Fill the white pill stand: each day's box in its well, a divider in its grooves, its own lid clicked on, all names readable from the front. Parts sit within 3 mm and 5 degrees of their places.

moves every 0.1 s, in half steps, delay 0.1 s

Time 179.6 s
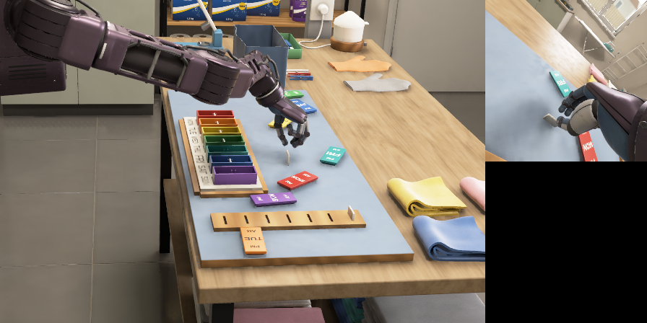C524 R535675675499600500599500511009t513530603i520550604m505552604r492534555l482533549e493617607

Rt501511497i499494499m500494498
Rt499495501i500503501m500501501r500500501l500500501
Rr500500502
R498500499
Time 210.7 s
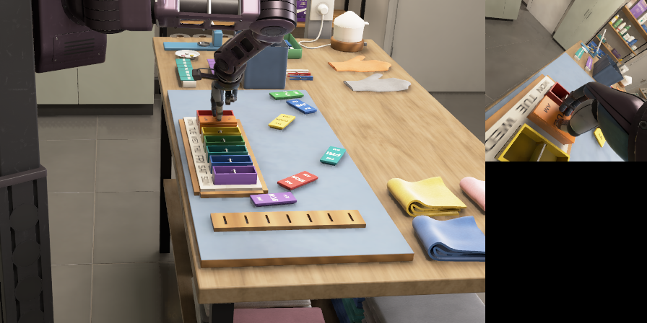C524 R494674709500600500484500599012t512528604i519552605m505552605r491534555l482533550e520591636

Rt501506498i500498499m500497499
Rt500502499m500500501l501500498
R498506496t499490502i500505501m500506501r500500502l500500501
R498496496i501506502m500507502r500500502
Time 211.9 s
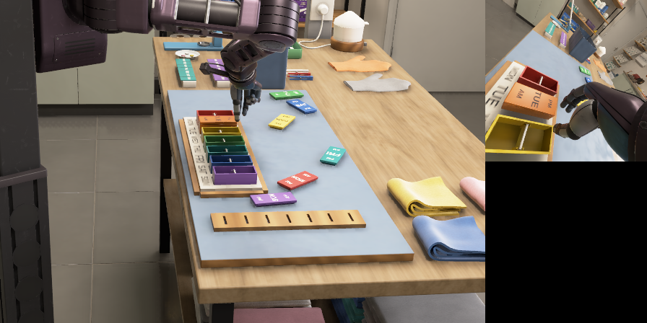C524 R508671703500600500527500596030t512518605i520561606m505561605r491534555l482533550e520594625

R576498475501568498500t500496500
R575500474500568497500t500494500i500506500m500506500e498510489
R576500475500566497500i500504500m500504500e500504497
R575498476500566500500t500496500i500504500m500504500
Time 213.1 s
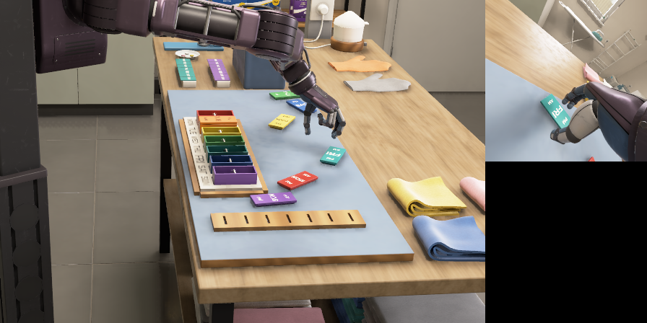C524 R556674687500600500599500486048t512510605i520570605m505570605r491534555l482533550e520601628

R537526488501534498500e495512536
R516514495500518497500
hold
R497498500
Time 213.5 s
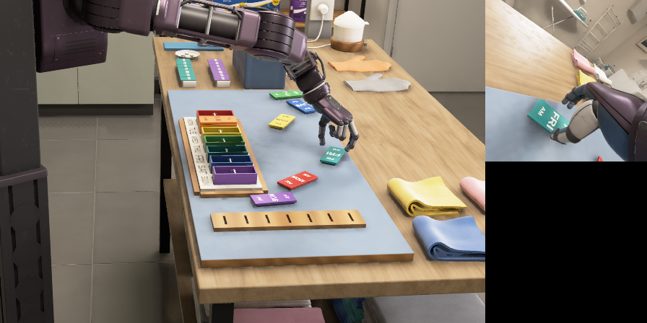C524 R563678685500600500594500465048t512510605i520570605m505570605r491534555l482533550e519604635

hold
hold
hold
R498514503
R496530505
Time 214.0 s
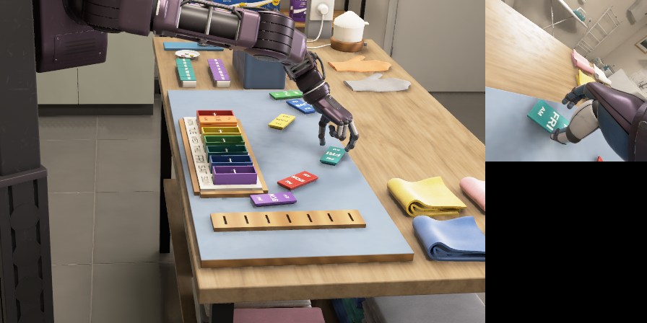C524 R563678684500600500594500466048t512510605i520570605m505570605r491534555l482533550e519604635

R498534503502498501500
R497524500
R498514499
R497508500
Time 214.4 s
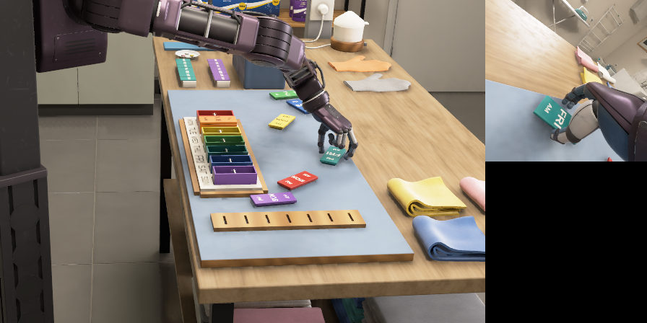C524 R563685685499600500594501467048t512510605i520570605m505570605r491534555l482533550e518608637

hold
hold
Rt500506500i500494500m500494500
Rt500512500i500488500m500488500
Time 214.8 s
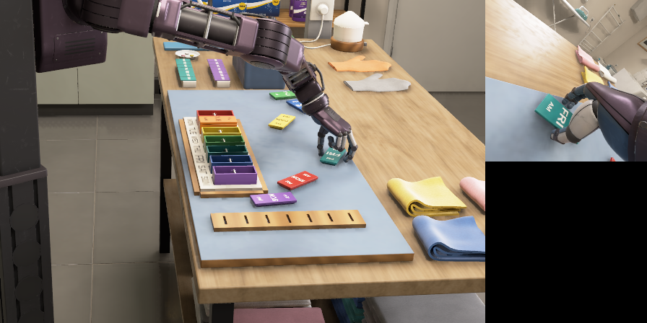C524 R563685685500600500594501467048t512510605i520570605m505570605r491534555l482533550e518608638

Rt500512500i500488500m500488500
Rt501502499i499499499m500500499
Rt501509498i499499499m500499499r500500499l501500499
Rt502515496i499496498m500497498r500500497l501500498
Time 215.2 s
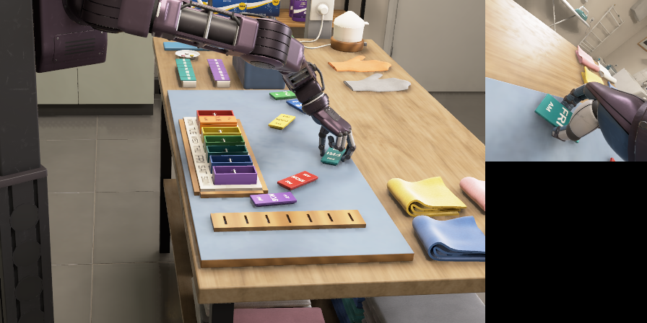C524 R563685685500600500594501467038t512513605i520563605m505564605r491534555l482533550e518608638

Rt502516497i499494499m500494499
Rt501515497i499491499m500492498l501500498
Rr500500498l501500498
Rr500500498
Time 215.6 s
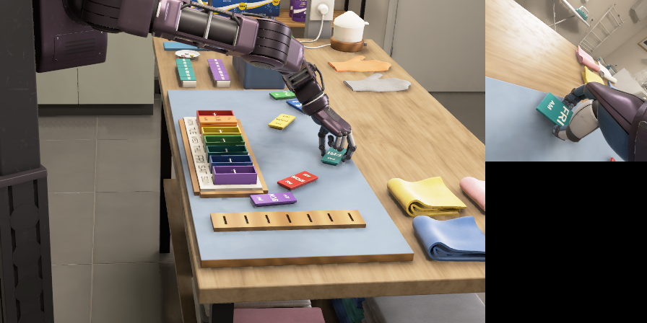C524 R563685685499600500594501467036t513516604i520564605m505564605r491534552l482533547e518608638

Rr500500498l500500498
hold
R496492499r500501498l500500498
R493480500500496500500
R482462494498484499500
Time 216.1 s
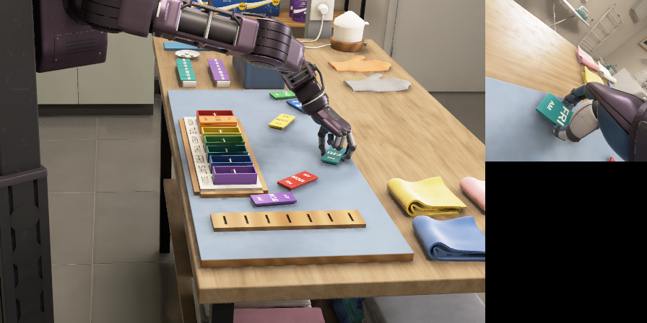C524 R563685685499600501594501467035t513516604i520564605m505564605r492534549l482533544e518608637

R462448487498466499500r500501498l500501499
R443442482500448500500e511450418
R431444478502436501500e505448409
R425460476500432500500
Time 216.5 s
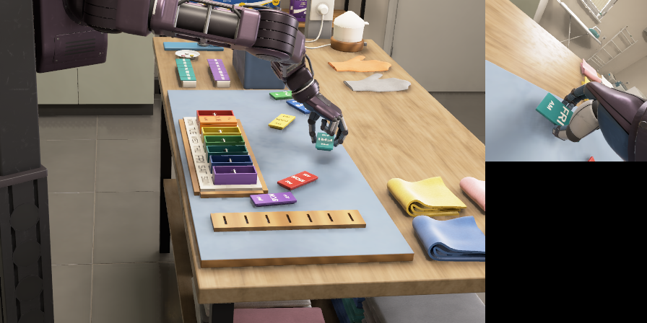C524 R555674683500600500600500494035t513516604i520564605m505564605r492535548l482534543e520601626

R422478477500430500500
R422492477499428502500
R422498477499428502500
R422500477500426500500e480488433
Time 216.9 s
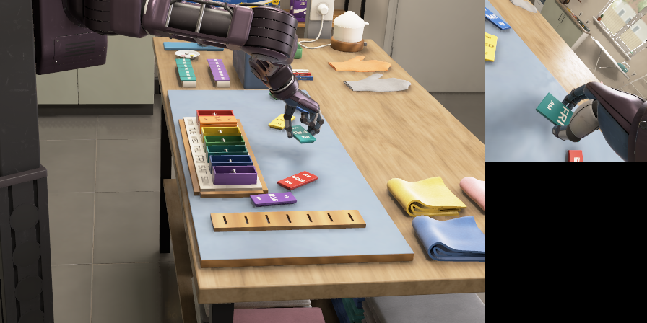C524 R539670678500600500591500542035t513516604i520564605m505564605r492535547l482534543e518596609

R424500478500428500500e480486437
R424500478499428502500e477494440
R422502477499426502500e474504441
R422502477500426500500e475502446
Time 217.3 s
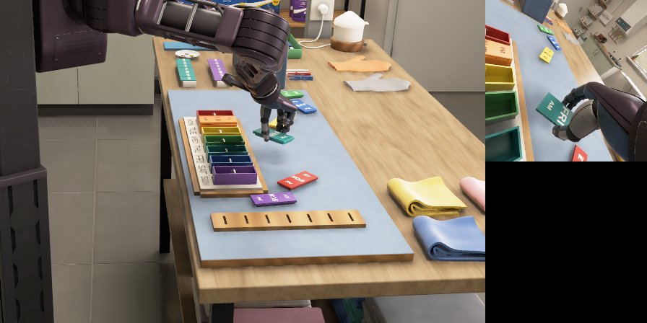C524 R522670673500600500554500584035t513516604i520564605m505564605r492535547l482534543e512594594

R425500476500428500500t500515497r500501499l500501500e477504458
R427500478499428502500e481502466
R427504478500430503500e484506475
R436508482502438501500e489506484
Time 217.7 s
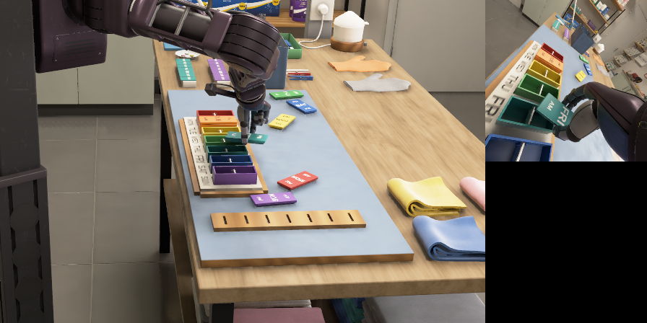C524 R509670668501600500513500599035t512516604i520564605m505564605r492536547l482535543e509595588

R451512488500454500500
R470510493500472500500
hold
hold
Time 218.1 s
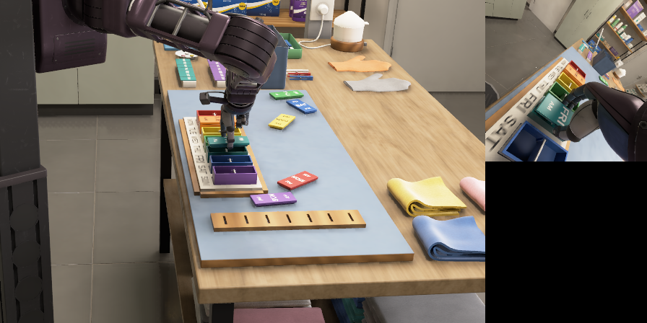C524 R501672666501600500484500599035t512516604i520563605m505564605r492536547l482535543e508595586

R498500503499500502500
hold
hold
R496506505500504500500
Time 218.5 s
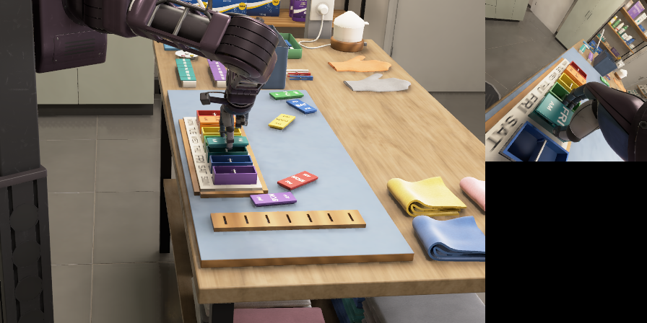C524 R501672666500600500484500599035t512516604i520563605m505564605r492536547l482535543e508595586

R497512508500506500500
R497514508
R496512505
R497508500
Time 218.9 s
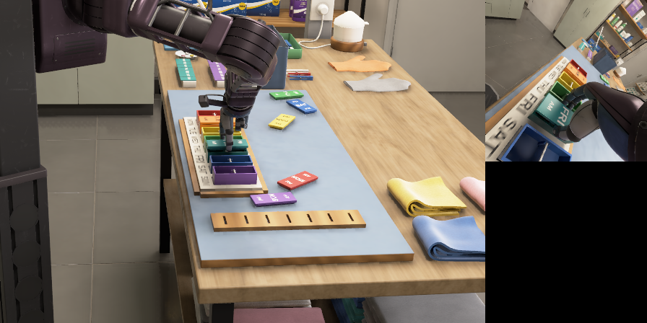C524 R501675667500600500487500599035t512516604i520563605m505564605r492536547l482535543e509596587

R497506500
R499506502
R499506502
hold
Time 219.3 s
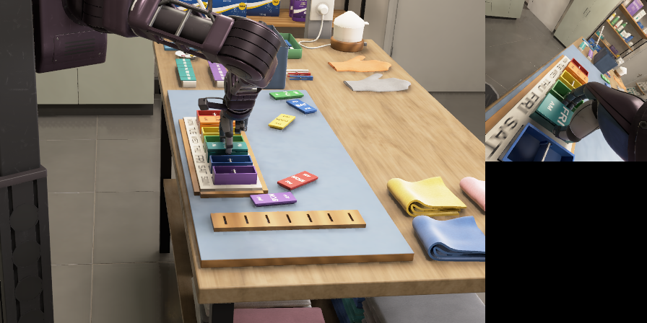C524 R501676667500600500487500599035t511516604i520563605m505564605r492536547l482535543e509597588

hold
Rt501511498i500494499m499494499
Rt500504500i500498500m500498500
Rt500499500i500501500m500501500
Rt500497500i500503500m500503500
Ri500503500m500503500
hold
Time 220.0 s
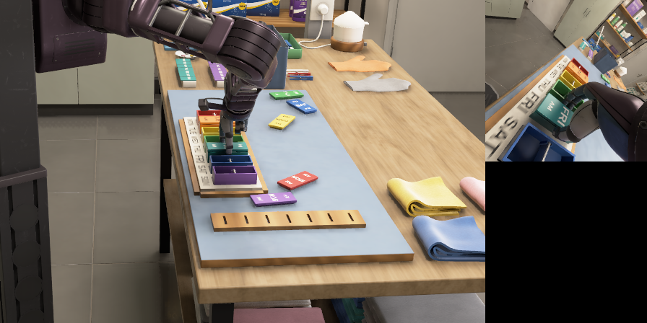C524 R501676667500600500487500599039t511514604i520565605m505566605r492536547l482535543e509597588

R498498503t501498500m501500500r500499502l500499502
R498484503t501499500m500499500r500499503l501498503
R496470502r500498506l501498505
R497474500r500500504l500500503
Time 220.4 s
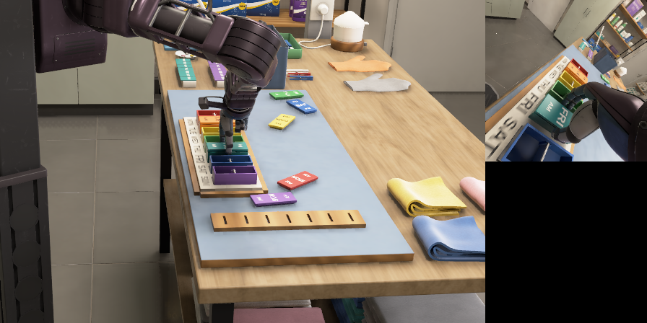C524 R500673667500600500487500599042t512512604i520567606m505566605r492535550l482533546e509596587

Rr500500502l500500503
Rm500501500r500500502
Rt500506500i500494500m500494500r500499503l501499502
Rt500512500i500488500m500488500
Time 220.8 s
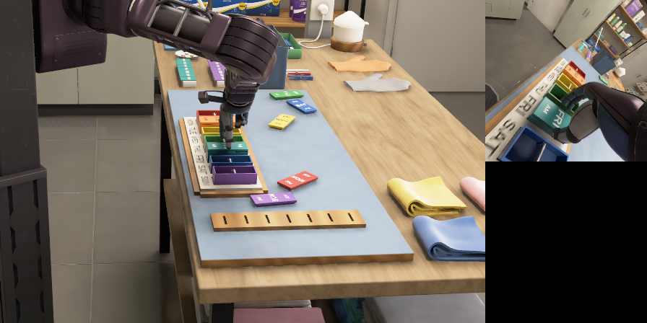C524 R500672667500600500487500599042t512512604i520567606m505567605r492534553l482533549e508596586

Rt500512500i500487500m500488500
Rt501502500i500498500m500499500
Rt501507499i499496499m500497499r500500499l500501499
Rt501500500m500499500r500500501l500501500
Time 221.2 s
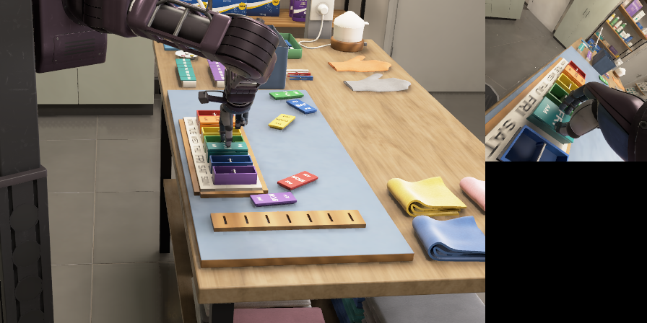C524 R500672667500600500487500599022t513522604i520556606m505557605r492534555l482532550e508596587

Rt500506499i499494499m500495499r500500499
Rt501509497i500493498m500494498r500500498l500500498
Rt500501500i500501500m500499500r499500500l500499500
Rt500504499i500499500m500498500r499500500l500500499
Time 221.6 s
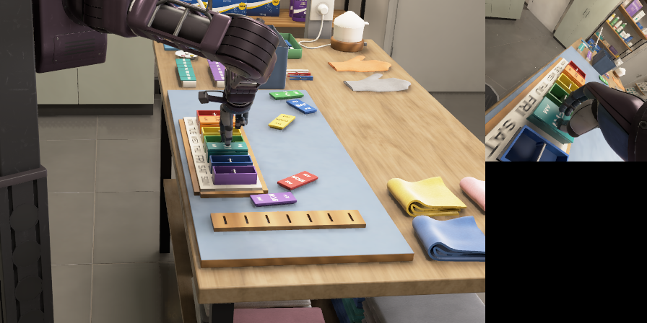C524 R500672667500600500487500599008t513530603i519549604m505551604r492534554l482533549e508596587

Rt499497501i500502501m500501501r500500502l500500501
R499506502t500504499i500498500m500498499r500501499l501500500
R499512502t499496502i501502501m500502501r500500501l500500501
R499514502l500500501
R499512502t500496501r500500501
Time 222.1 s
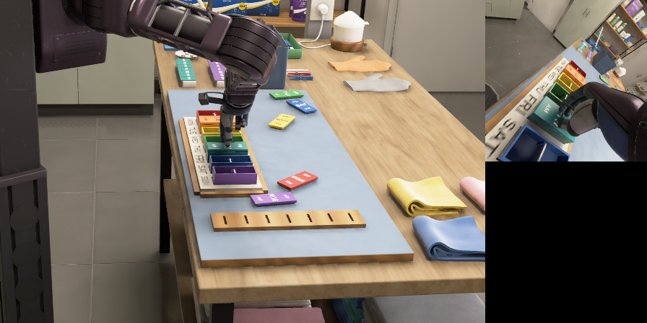C524 R501673667500600500487500599009t513530603i520551605m505551604r491534554l482533549e509596587

R499512502t500496501i500504501
Rt500495501
Ri500504501m500502501
Rt500495501i501504501
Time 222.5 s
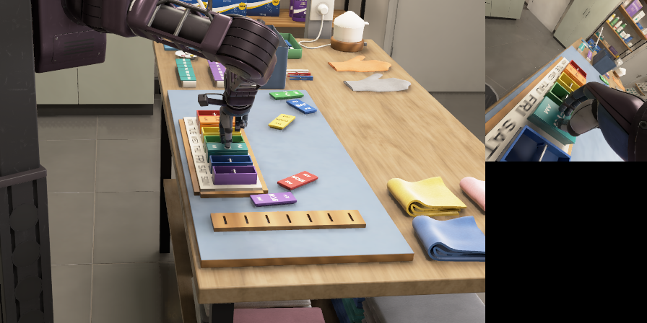C524 R500674667500600500486500599011t512528604i519551605m505552605r491534555l482533550e509597588

Rt500494501i501505501
R500504500t500492501i501507501m500505501
R501494498t500491502i501508501
R506486492t500491502i500508501m500505501
R513482482t500498500i500502500m500501500
R526486462500496500500t500500499i500501499m500502499
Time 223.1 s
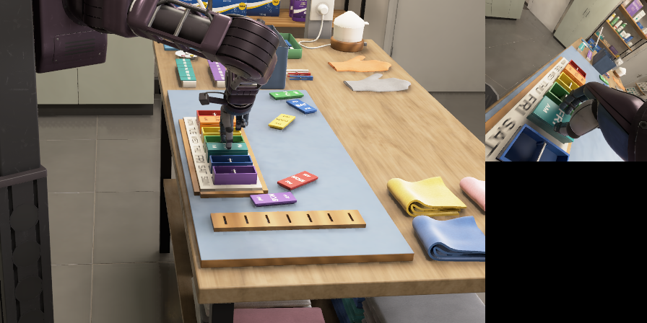C524 R501673667500600500487500599025t512520605i520559606m505557606r491534555l482533550e508596586

R545492436500492500500i500499499
R557498420500490500500t500497500i500503500m500505500
R562500417500490500500
R563500415500490500500t500494500i500506500m500506500
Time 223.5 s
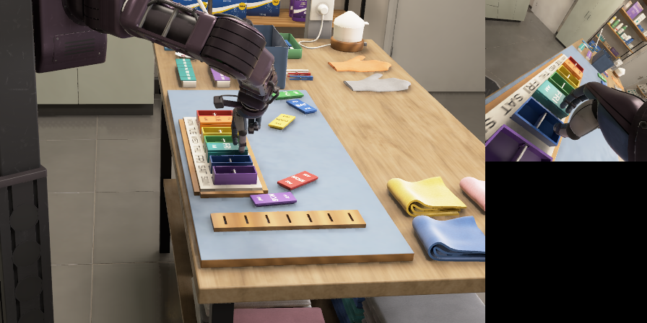C524 R509671655500600500483500598027t512520605i520559605m505559605r491534555l482533550e502594577

R562502417498490499500
R562512417498490499500t500493500i500507500m500507500
R562528417498490499500m500505500
R553536430500492500500t500496500m500504500
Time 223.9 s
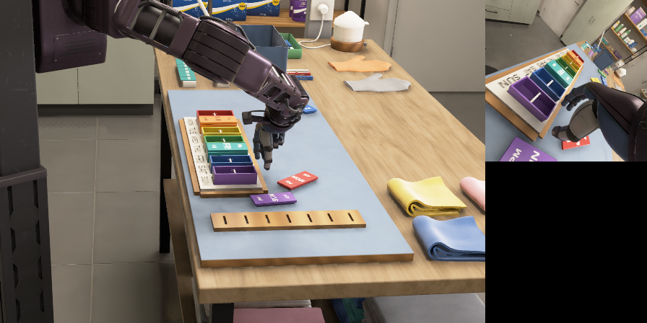C524 R522672637500600500476500597040t512513605i520566605m505566605r491534555l482533550e496594571

R540532447500494500500
R522520471498496499500
R508508489
hold
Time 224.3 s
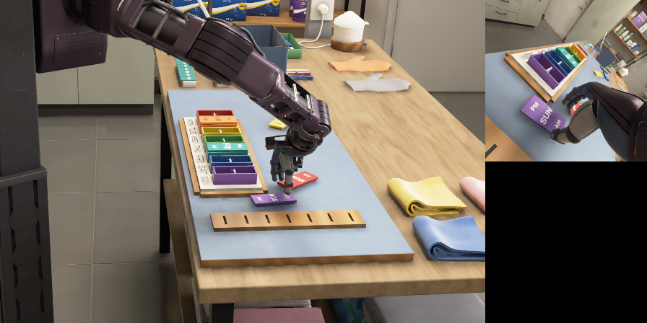C524 R531678625500600501472499596047t512510605i520569605m505570605r491534555l482533550e498595573

hold
hold
R496514505
R494526508500498500500
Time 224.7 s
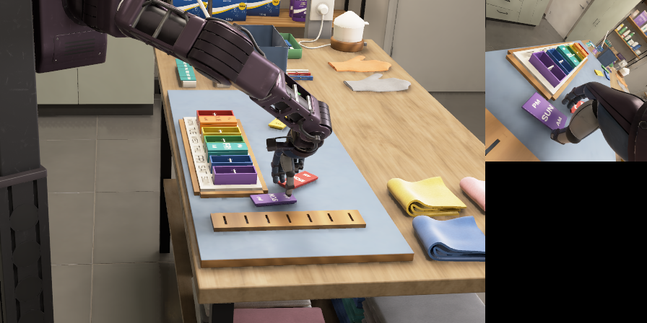C524 R531678625500600500472500596047t512510605i520569605m505570605r491534555l482533550e498595573

R496528509
R498522506
R499518502
R498516499
